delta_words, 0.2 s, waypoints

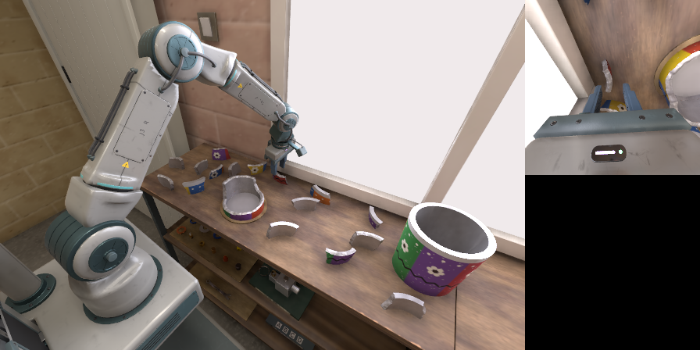R 45 503 711, -5 98 21, -67 12 -73, 38. Camera 579, -1 60 80, 100 2 0

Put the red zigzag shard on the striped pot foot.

R right 5 down 13 away 4 tipaway 1 cw 1
